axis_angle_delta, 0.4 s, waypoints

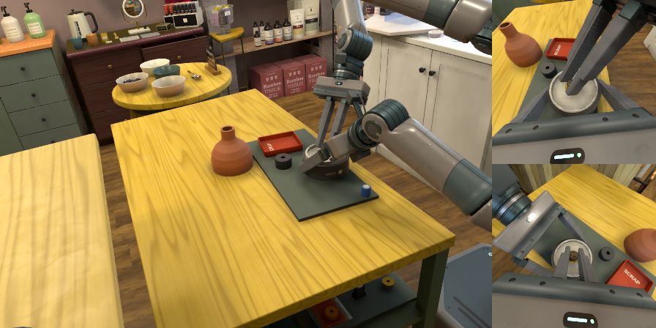R 604 -252 87, 55 31 -78, 48 -88 -1, 20. L 603 -259 39, 9 -74 -67, -99 -12 0, 117. Camera 1079 499 568, -28 -82 -51, -91 39 -12

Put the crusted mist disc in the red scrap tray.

right position: 0.0 0.1 2.4; rotation: -0.67 -0.04 -0.74 0.7; gripper: 0.0
left position: -0.1 0.0 -0.6; gripper: 10.7
